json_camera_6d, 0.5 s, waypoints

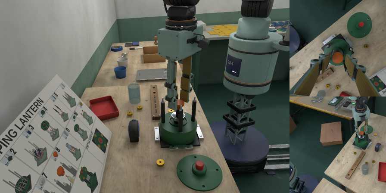R 117 8 714, 6 86 50, -70 39 -60, 56. Base. Camera 525, -6 -87 -49
{"arm": {"position": [0.117, 0.008, 0.714], "rotation": [0.712, 0.315, -0.628, -0.700, 0.392, -0.597], "gripper": 0.056}, "base": [0.000, 0.000, 0.000]}

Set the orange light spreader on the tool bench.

{"arm": {"position": [0.117, 0.012, 0.716], "rotation": [0.711, 0.306, -0.633, -0.700, 0.387, -0.600], "gripper": 0.033}, "base": [0.000, 0.000, 0.000]}
